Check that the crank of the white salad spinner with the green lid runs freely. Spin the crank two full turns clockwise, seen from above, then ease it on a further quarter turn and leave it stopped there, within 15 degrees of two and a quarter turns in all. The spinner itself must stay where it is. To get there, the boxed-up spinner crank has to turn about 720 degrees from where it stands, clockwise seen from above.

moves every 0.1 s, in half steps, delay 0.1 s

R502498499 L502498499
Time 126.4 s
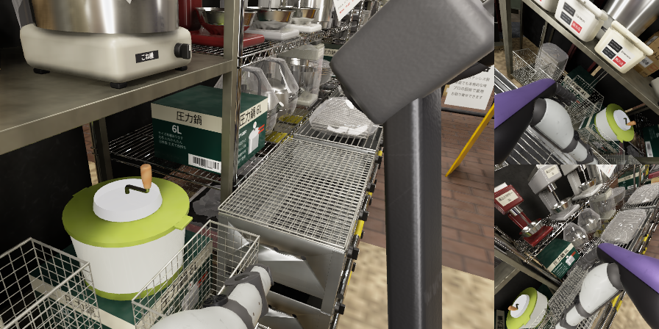C526 R594544468418552475487526596168t526482716i537682718m507683719r478684713l451681680e683583371 L484566302496548588591465523168t526518716i537318718m507317719r478316713l451319680e548573140

Rt512507502i500506498m500502500
R502498499t564546501i503526488m500516498r499507498l500501499
Rt600598476i506549471m500540492r498521493l495508495
Rt585640441i509558458m501559479r494551474l489518488
Rt514646419i507541467m501562465r493550471l482532473
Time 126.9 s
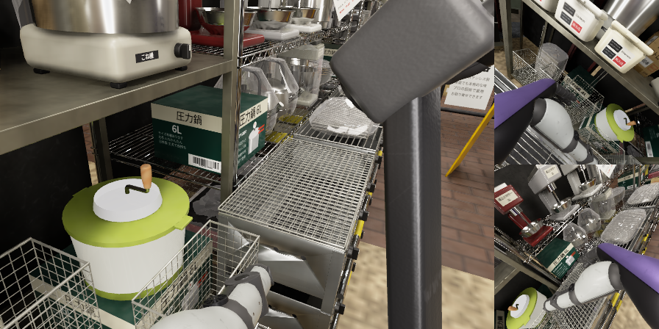C526 R594544468418552476488526596137t616552706i541716702m507714715r477700708l449683679e683584370 L484566302496548588591465523168t526518716i537318718m507317719r478316713l451319680e548573140

Rt467602438i504520481m501533477r494540470l484527474
Rt468546472i501508491m500517484r497516486l491515484
Rt486511495i498503497m500503497
Rt498485513i488463528m498468521r501480516l499499500
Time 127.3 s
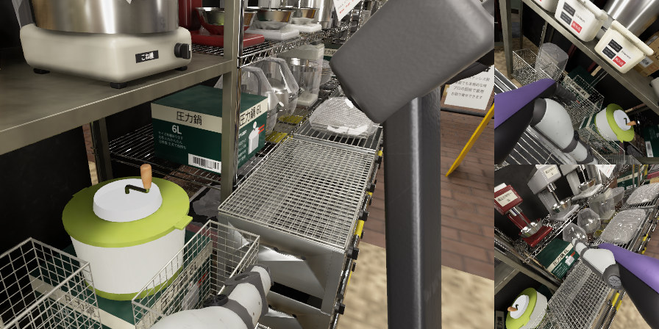C526 R595544468418552475488526596049t604677633i546743679m508763684r470749675l432709657e683584370 L484566302496548588591465523168t526518716i537318718m507317719r478316713l451319680e548573140

Rt487461521i484402547m499373531r504411536l503461522
Rt469437518i487359536m502326472r510342496l518391513
Rt448425497i496386509m505365420r511354426l527369460
Rt454442488i502438494m504446423r508421413l521412424
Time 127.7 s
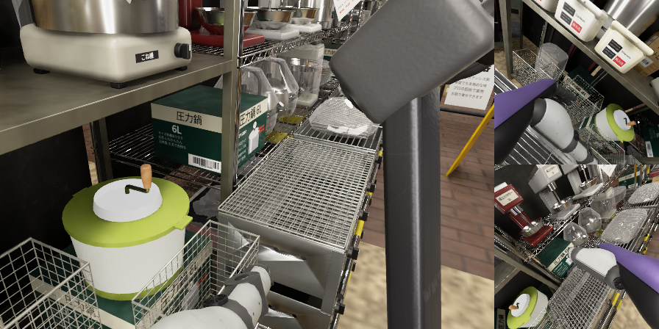C526 R594544468419552474486527595000t579627655i528622725m508600687r477611695l445624681e683583371 L484566302496548588591465523168t526518716i537318718m507317719r478316713l451319680e548573140

Rt470468488i502480495l513473439
Rt486492492i501494498m500499491r501498488l504498477
Rt495495496r500501492l501500494
R497500497502500501500t497496498i500501500
